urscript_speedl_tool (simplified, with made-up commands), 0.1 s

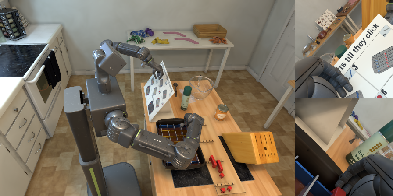R 293 926 848, 6 98 17, -8 -16 98, 13, tips 13 27 104, 20 52 105, 5 53 105, -8 36 47, -18 35 43. L 94 721 1087, 6 100 -1, -99 6 11, 9, tips 13 -29 104, 20 -50 106, 5 -50 105, -8 -33 55, -18 -33 50. Base. Camera 1894, 2 64 77, 100 -3 0

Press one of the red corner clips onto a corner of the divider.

right: speedl(in_tool([-0.001, 0.003, -0.019, 0.10, 0.01, -0.01]), a=5)
right: rq_move(255)
right: set_thumb([0.000, 0.000, 0.000])
right: set_index([0.000, 0.000, 0.000])
right: set_middle([0.000, 0.000, 0.000])
right: set_ring([0.000, 0.000, 0.000])
right: set_little([0.000, 0.000, 0.000])
left: speedl(in_tool([0.000, 0.000, 0.000, 0.00, 0.00, 0.00]), a=5)
left: rq_move(226)
left: set_thumb([0.000, 0.000, 0.000])
left: set_index([0.000, 0.000, 0.000])
left: set_middle([0.000, 0.000, 0.000])
left: set_ring([0.000, 0.000, 0.000])
left: set_little([0.000, 0.000, 0.000])
set_base([0.000, 0.000, 0.00])
